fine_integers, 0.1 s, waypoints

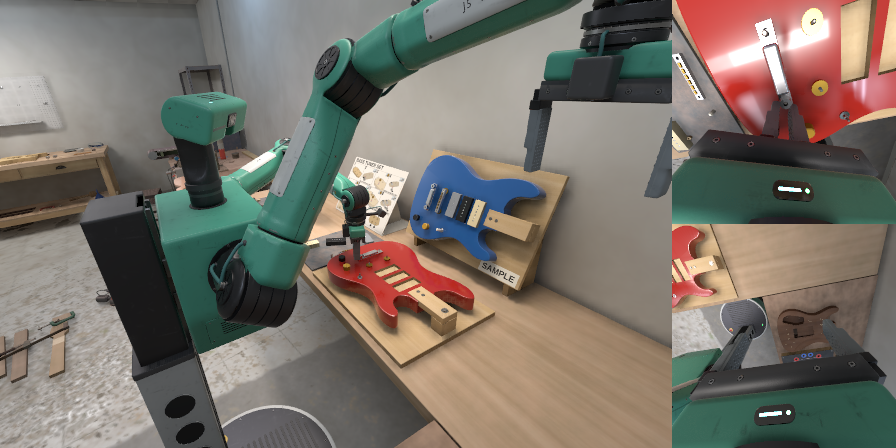R 386 -567 544, 0 0 -100, 0 -100 0, 110. L 490 93 93, -1 1 -100, -43 -90 -1, 14. Base. Camera -19 -737 655, 42 81 -41, 87 -49 -6
38563,-56684,54381,31413,3,-21,11000,48999,9281,9273,-30536,6988,151,1355,0,0,0

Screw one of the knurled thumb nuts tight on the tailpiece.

38631,-56824,54316,31422,5,-22,11000,49419,8910,9267,-30559,7072,-75,23,37,-34,-9
